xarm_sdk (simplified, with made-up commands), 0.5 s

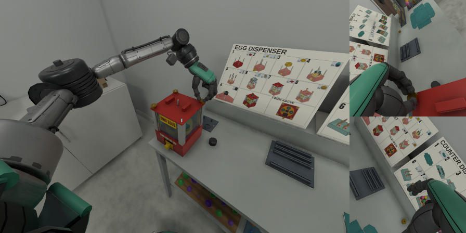R 457 -439 1088, -1 1 -100, 96 26 -1, 96, tips 15 -12 123, 24 106 124, 6 106 126, -10 41 66, -22 39 60. L 565 128 1031, 3 1 -100, -1 100 1, 10, tips 18 -34 123, 23 -57 124, 6 -61 124, -10 -42 57, -22 -41 52. Base. Head 25 34. Camera 132 38 1308, 68 35 -65, 42 -91 -5
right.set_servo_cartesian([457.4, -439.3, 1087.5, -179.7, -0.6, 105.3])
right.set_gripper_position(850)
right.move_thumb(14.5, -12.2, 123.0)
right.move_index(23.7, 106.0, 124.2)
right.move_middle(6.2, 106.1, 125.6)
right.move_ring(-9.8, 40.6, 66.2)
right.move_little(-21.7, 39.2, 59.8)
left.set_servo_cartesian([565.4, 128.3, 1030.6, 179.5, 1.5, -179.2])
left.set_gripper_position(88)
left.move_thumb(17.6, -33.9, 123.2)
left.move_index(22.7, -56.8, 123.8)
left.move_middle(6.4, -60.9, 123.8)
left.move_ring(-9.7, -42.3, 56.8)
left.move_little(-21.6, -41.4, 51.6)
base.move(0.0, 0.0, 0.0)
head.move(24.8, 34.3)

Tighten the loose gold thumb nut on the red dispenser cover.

right.set_servo_cartesian([458.8, -440.0, 1086.5, -179.6, -0.7, 105.3])
right.set_gripper_position(846)
right.move_thumb(14.6, -12.3, 123.2)
right.move_index(24.0, 106.4, 123.8)
right.move_middle(6.2, 106.3, 125.6)
right.move_ring(-9.9, 40.7, 65.5)
right.move_little(-21.5, 39.2, 59.9)
left.set_servo_cartesian([565.9, 125.7, 1026.1, 179.4, 0.9, -210.2])
left.set_gripper_position(218)
left.move_thumb(15.2, -26.0, 124.5)
left.move_index(23.8, -67.5, 125.2)
left.move_middle(6.4, -67.1, 125.2)
left.move_ring(-9.7, -41.5, 61.4)
left.move_little(-20.7, -39.4, 58.6)
base.move(0.0, -0.1, 0.0)
head.move(24.7, 34.3)
